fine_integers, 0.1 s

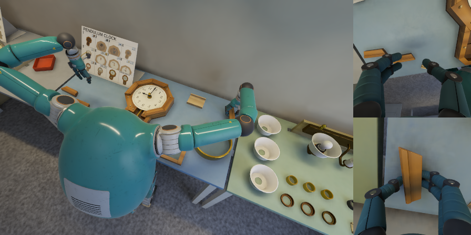R 520 -553 28, -1 0 -100, -17 99 0, 32, tips 0 -24 145, 12 24 146, -12 24 146. L 355 350 204, 1 0 -100, -38 -93 0, 43, tips 0 31 145, 12 -29 146, -12 -30 146. Base. Camera -227 -301 907, 56 9 -82, 26 -96 7
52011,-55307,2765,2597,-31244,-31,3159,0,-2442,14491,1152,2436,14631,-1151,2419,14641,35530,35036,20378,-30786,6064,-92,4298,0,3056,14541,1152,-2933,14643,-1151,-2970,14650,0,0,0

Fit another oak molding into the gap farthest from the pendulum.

51984,-55035,5702,2662,-31235,-31,1650,0,129,13401,1152,406,13890,-1152,385,13896,35515,35056,20381,-30786,6063,-97,4238,0,3021,14540,1152,-2983,14647,-1151,-2955,14675,-15,-18,-1
